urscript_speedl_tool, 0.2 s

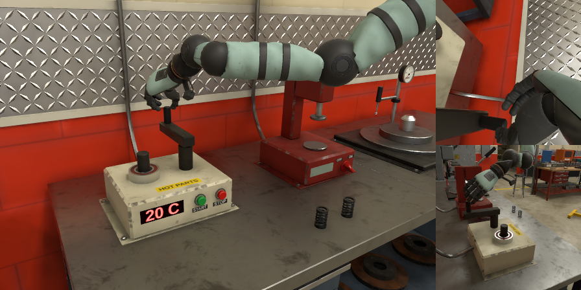R -147 227 935, 6 73 68, -100 0 9, 27, tips 15 27 124, 22 68 125, 5 69 125, -13 70 121, -33 71 109. Camera 1367, 0 35 94, 100 -1 0

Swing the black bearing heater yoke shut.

speedl(in_tool([0.006, -0.002, 0.101, 0.02, 0.01, 0.03]), a=5)
rq_move(176)
set_thumb([0.000, -0.014, 0.005])
set_index([-0.001, 0.007, 0.005])
set_middle([0.000, 0.000, 0.000])
set_ring([0.000, 0.000, 0.000])
set_little([0.000, 0.000, 0.000])
